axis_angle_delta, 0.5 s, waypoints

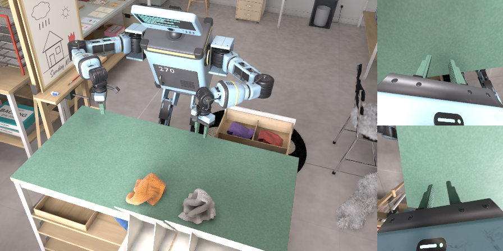R 508 -256 941, -1 0 -100, 94 35 -1, 31. L 495 261 917, 6 -1 -100, -43 -90 -2, 43. Base. Camera 1787 541 2019, -75 -20 -63, -29 96 4

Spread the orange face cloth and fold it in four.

right position: 0.0 0.0 0.0
left position: 10.1 -15.2 -0.7; rotation: 0.05 0.12 -0.99 14.8; gripper: 4.4
